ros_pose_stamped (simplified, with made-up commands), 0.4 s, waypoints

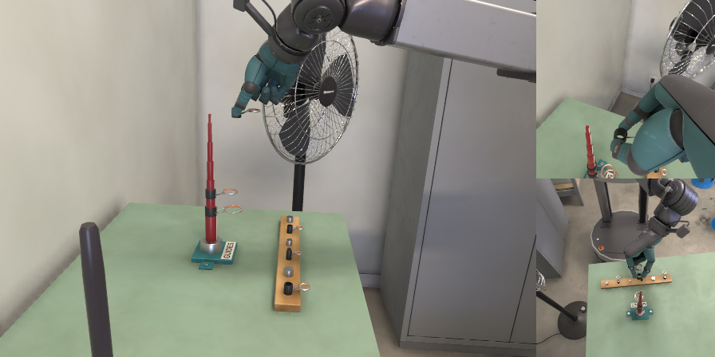R 796 215 277, 49 11 -87, 21 -98 -1, 0, tips 15 36 122, 16 62 122, 7 33 70, -8 29 64, -17 31 57. Camera 561 912 404, 24 -92 -32, -96 -26 3
pose: {position: {x: 0.7960, y: 0.2150, z: 0.2767}, orientation: {x: -0.960, y: -0.102, z: -0.257, w: 0.030}}
gripper: {position: 0.0000}
thumb: {thumb_x: 0.0151, thumb_y: 0.0363, thumb_z: 0.1216}
index: {index_x: 0.0158, index_y: 0.0620, index_z: 0.1222}
middle: {middle_x: 0.0066, middle_y: 0.0327, middle_z: 0.0700}
ring: {ring_x: -0.0077, ring_y: 0.0287, ring_z: 0.0644}
little: {little_x: -0.0170, little_y: 0.0311, little_z: 0.0566}

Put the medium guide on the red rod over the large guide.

pose: {position: {x: 0.8212, y: 0.2216, z: 0.2917}, orientation: {x: -0.960, y: -0.103, z: -0.260, w: 0.030}}
thumb: {thumb_x: 0.0163, thumb_y: 0.0508, thumb_z: 0.1159}
index: {index_x: 0.0177, index_y: 0.0479, index_z: 0.1183}
middle: {middle_x: 0.0066, middle_y: 0.0329, middle_z: 0.0696}
ring: {ring_x: -0.0079, ring_y: 0.0289, ring_z: 0.0634}
little: {little_x: -0.0167, little_y: 0.0312, little_z: 0.0572}
